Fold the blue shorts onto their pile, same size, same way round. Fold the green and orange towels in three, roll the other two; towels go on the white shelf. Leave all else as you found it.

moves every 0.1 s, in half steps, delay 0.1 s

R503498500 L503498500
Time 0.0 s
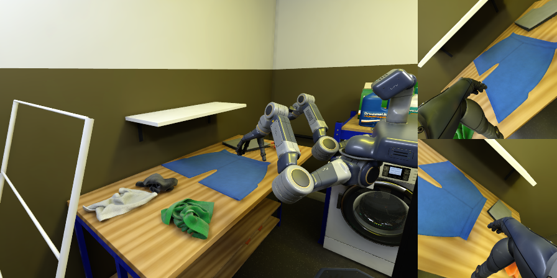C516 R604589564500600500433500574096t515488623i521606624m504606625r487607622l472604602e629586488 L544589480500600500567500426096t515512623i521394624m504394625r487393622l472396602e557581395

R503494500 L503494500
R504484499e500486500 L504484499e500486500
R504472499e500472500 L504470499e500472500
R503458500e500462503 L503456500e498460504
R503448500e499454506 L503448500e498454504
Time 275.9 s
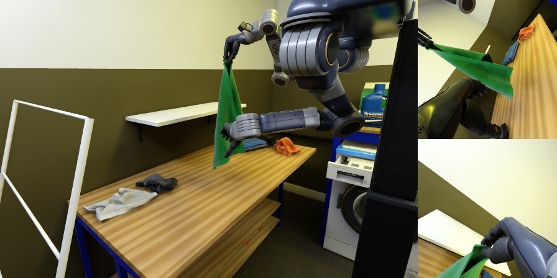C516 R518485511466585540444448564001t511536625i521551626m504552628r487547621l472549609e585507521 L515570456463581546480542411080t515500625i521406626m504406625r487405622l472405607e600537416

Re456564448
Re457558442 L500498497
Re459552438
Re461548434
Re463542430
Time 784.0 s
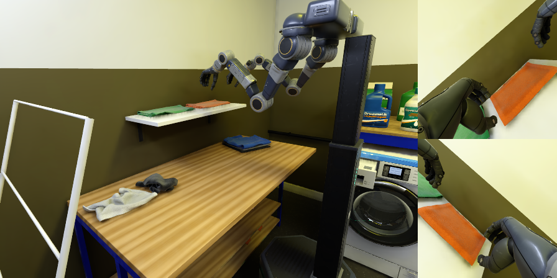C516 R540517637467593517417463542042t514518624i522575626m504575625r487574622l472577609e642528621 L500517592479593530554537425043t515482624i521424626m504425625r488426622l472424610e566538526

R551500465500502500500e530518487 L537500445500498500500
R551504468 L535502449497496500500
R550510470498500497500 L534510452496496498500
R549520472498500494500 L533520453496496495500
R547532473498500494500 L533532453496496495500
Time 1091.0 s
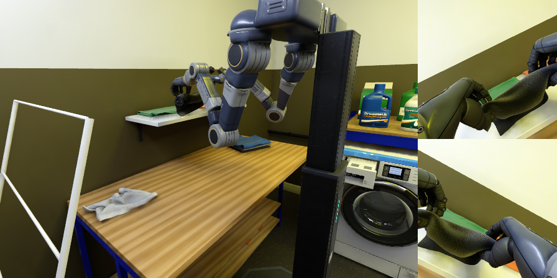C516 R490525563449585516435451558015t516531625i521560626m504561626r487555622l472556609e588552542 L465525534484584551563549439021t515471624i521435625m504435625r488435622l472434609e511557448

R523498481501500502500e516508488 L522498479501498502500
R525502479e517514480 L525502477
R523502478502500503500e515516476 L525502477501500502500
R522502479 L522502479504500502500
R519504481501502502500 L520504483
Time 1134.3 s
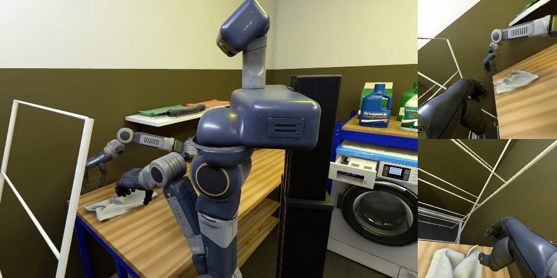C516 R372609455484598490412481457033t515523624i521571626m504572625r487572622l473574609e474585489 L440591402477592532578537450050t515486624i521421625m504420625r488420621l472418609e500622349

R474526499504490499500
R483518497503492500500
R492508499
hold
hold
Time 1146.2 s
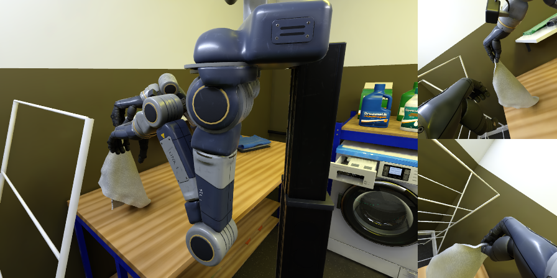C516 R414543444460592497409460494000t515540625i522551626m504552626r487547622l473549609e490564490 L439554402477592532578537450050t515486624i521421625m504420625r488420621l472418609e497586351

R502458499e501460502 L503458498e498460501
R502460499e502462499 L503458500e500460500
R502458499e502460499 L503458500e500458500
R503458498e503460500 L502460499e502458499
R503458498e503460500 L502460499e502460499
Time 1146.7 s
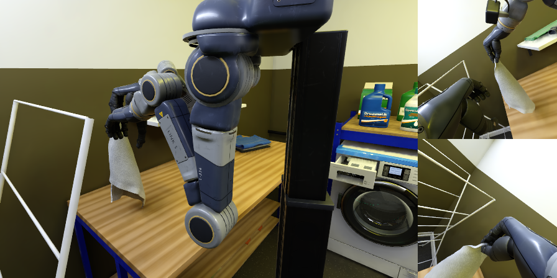C516 R414532444460592498409460494000t515540625i522551626m504552626r487547622l473549609e491553490 L439543402477592532578537450050t515486624i521421625m504420625r488420621l472418609e497575351

R503456500e500460500 L502458499e498460501
R503458500e501460502 L503460498e500460500
R502466499e507466500 L503466498e512462496
R503476498e510474497 L503476500e521466492
R503486498e509486498 L503486500e514480495
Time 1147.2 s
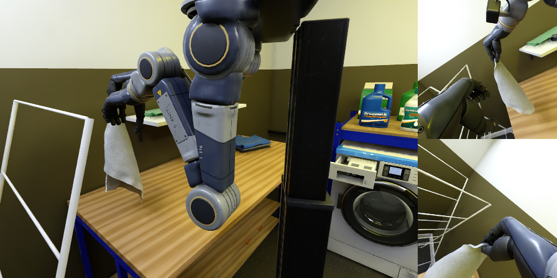C516 R414522444460591498409460494000t515540625i522551626m504552626r487547622l473549609e492543490 L440533402477592532578537450050t515486624i521421625m504420625r488420621l472418609e500564350

hold
hold
hold
hold
hold
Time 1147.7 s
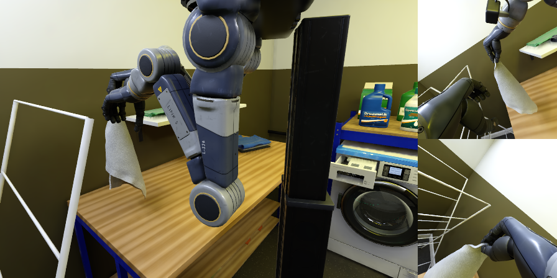C516 R414522444460592497409460494000t515540625i522551626m504552626r487547622l473549609e492542490 L439533402477592532578537450050t515486624i521421625m504420625r488420621l472418609e501563349

R504496499
hold
hold
R502498499
hold
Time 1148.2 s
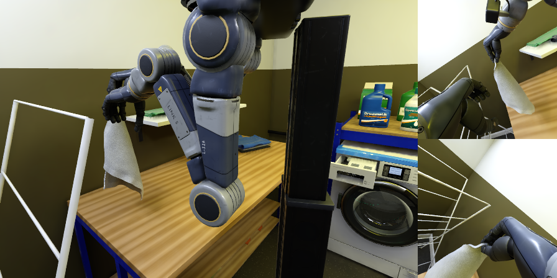C516 R414522444460592498409460494000t515540625i522551626m504552626r487547622l473549609e492542490 L440533402477592532578537450050t515486624i521421625m504420625r488420621l472418609e501563349

hold
hold
hold
hold
hold
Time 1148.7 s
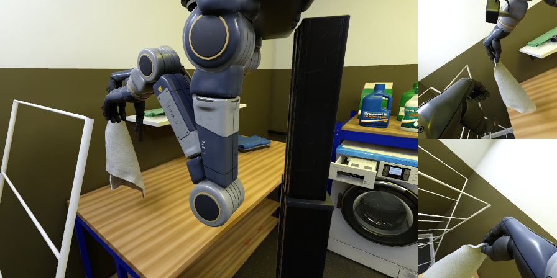C516 R414522444460592498409460494000t515540625i522551626m504552626r487547622l473549609e492542490 L440532402477592532578537450050t515486624i521421625m504420625r488420621l472418609e500563350

hold
hold
hold
hold
hold
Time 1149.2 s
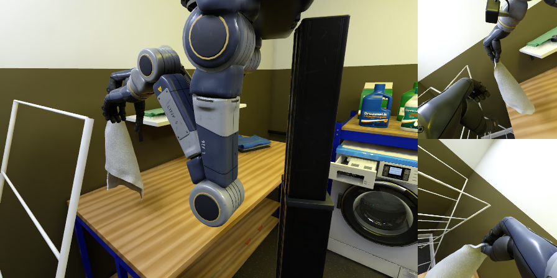C516 R414522444460592498409460494000t515540625i522551626m504552626r487547622l473549609e492542490 L440532402477592532578537450050t515486624i521421625m504420625r488420621l472418609e500563350

hold
hold
hold
hold
hold
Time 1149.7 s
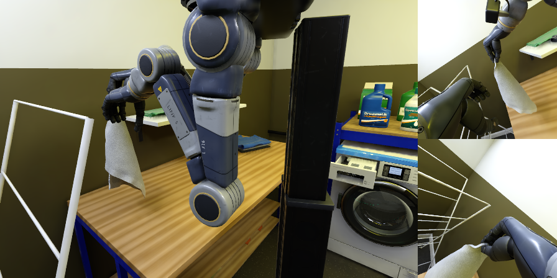C516 R414522444460592498409460494000t515540625i522551626m504552626r487547622l473549609e492542490 L440532402477592532578537450050t515486624i521421625m504420625r488420621l472418609e500563350

hold
hold
hold
hold
hold
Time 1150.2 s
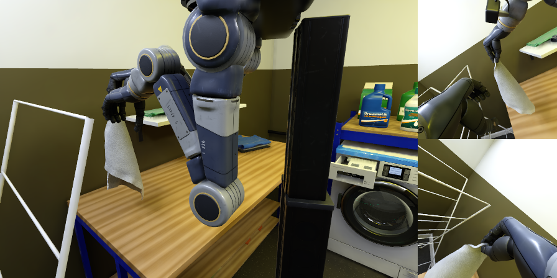C516 R414522444460592498409460494000t515540625i522551626m504552626r487547622l473549609e492542490 L440532402477592532578537450050t515486624i521421625m504420625r488420621l472418609e500563350

hold
hold
hold
hold
hold
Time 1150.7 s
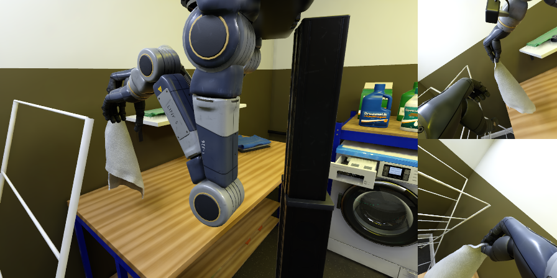C516 R414522444460592498409460494000t515540625i522551626m504552626r487547622l473549609e492542490 L440532402477592532578537450050t515486624i521421625m504420625r488420621l472418609e500563350

hold
hold
hold
hold
hold
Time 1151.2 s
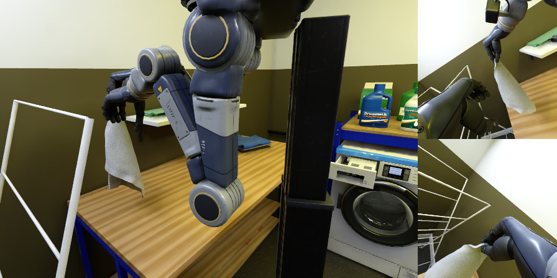C516 R414522444460592498409460494000t515540625i522551626m504552626r487547622l473549609e492542490 L440532402477592532578537450050t515486624i521421625m504420625r488420621l472418609e500563350

hold
hold
hold
hold
hold
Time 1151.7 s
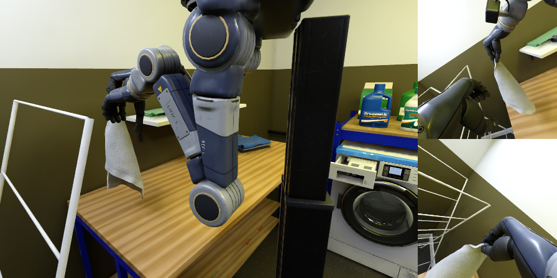C516 R414522444460592498409460494000t515540625i522551626m504552626r487547622l473549609e492542490 L440532402477592532578537450050t515486624i521421625m504420625r488420621l472418609e500563350

hold
hold
hold
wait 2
B498496497
B494489493
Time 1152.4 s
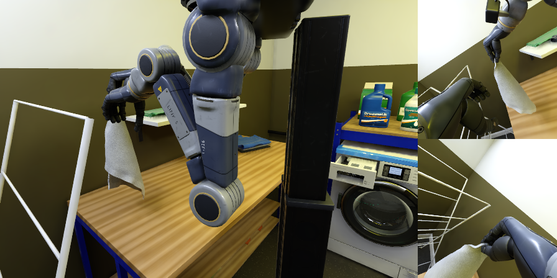C516 R415522445460592498409460494000t515540625i522551626m504552626r487547622l473549609e493542491 L440533402477592532578537450050t515486624i521421625m504420625r488420621l472418609e501563350

B489482488
B484475482
B480467477
R509498506498500501500 B476461474
B472456470
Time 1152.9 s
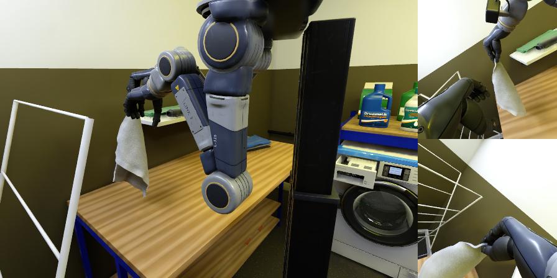C516 R432522466460592501408460501000t515540625i522551626m504552626r487547622l473549609e513542506 L454532422479592534574537444050t515486624i521421625m504420625r488420621l472418609e510563365

B469452466
B467448464
B466446462
B464444461
B463443460
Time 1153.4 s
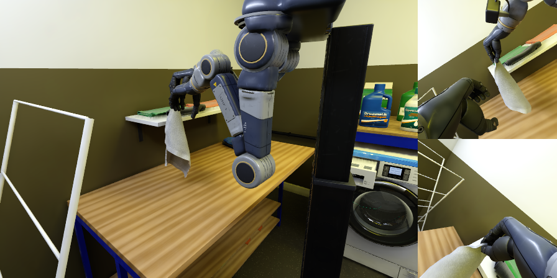C516 R468522503460592506410460514000t515540625i522551626m504552626r487547622l473549609e554542531 L483533456484592536566537434050t515486624i521421625m504420625r488420621l472418609e532563392

B463442460
B464443460
B465446461
B467449463
R498498494 B469452467
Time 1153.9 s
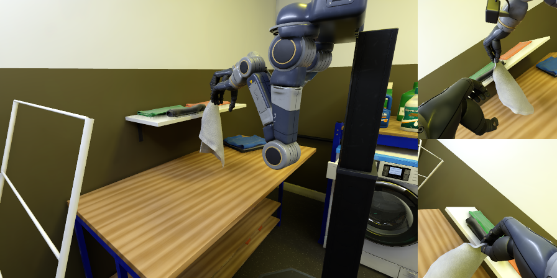C516 R513522537461591512413459528000t514540625i522551626m504552626r487547622l473549609e601542551 L521532488490592538555537425050t515486624i521421625m504420625r488420621l472418609e558563417

B473456470
B476462473
B480468477
B484474483
B489481488
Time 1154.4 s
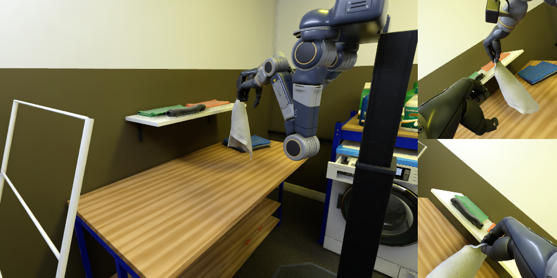C516 R544522554462591515416459536000t514540625i522551626m504552626r487547622l473549609e633542560 L548532505493592539548537420050t515486624i521421625m504420625r488420621l472418609e578563431

B494489492
hold
hold
hold
hold
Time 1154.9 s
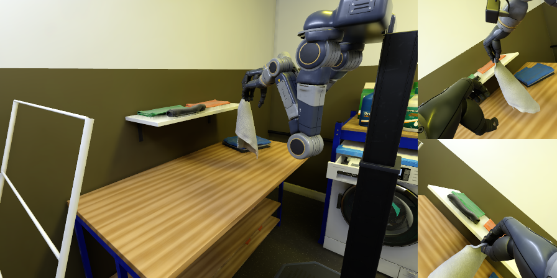C516 R547522556463592516416460537000t514540625i522551626m504552626r487547622l473549609e637542561 L550533507494592539547537420050t515486624i521421625m504420625r488420621l472418609e580563432

hold
hold
hold
hold
hold
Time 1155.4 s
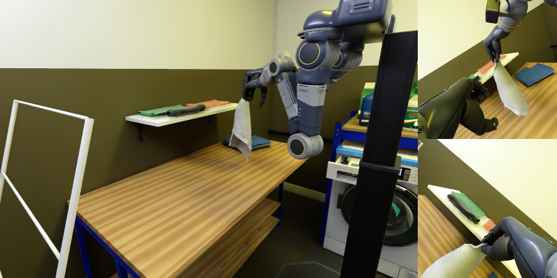C516 R548522556463591516416460537000t514540625i522551626m504552626r487547622l473549609e638542561 L551532507494592539547537420050t515486624i521421625m504420625r488420621l472418609e580563432

hold
hold
hold
hold
hold
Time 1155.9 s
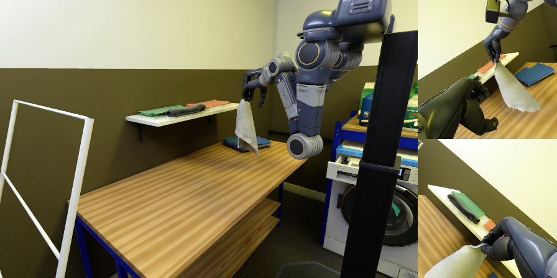C516 R548522556463591516416460537000t514540625i522551626m504552626r487547622l473549609e638542561 L551532507494592539547537420050t515486624i521421625m504420625r488420621l472418609e580563432

hold
hold
hold
hold
hold
